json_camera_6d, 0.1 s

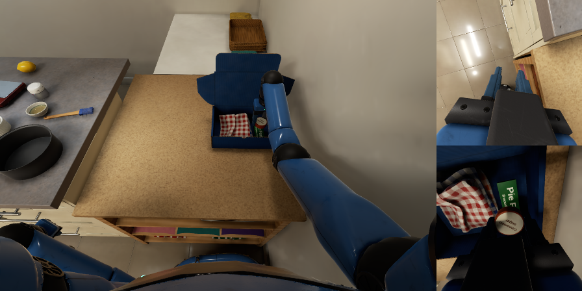R 197 -107 886, 0 57 82, 100 1 -1, 54. L -518 286 592, -38 37 85, 45 -72 52, 31. Base. Head -3 54. Camera 752, 0 -58 -81
{"right": {"position": [0.197, -0.107, 0.886], "rotation": [0.011, -0.818, 0.575, 1.000, 0.008, -0.008], "gripper": 0.054}, "left": {"position": [-0.518, 0.286, 0.592], "rotation": [-0.806, -0.582, -0.108, 0.454, -0.725, 0.519], "gripper": 0.031}, "base": [0.000, 0.000, 0.000], "head": [-0.049, 0.950]}

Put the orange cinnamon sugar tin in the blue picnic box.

{"right": {"position": [0.197, -0.099, 0.899], "rotation": [0.012, -0.815, 0.580, 1.000, 0.008, -0.009], "gripper": 0.051}, "left": {"position": [-0.518, 0.286, 0.592], "rotation": [-0.806, -0.582, -0.108, 0.454, -0.725, 0.519], "gripper": 0.031}, "base": [0.000, 0.000, 0.000], "head": [-0.049, 0.950]}
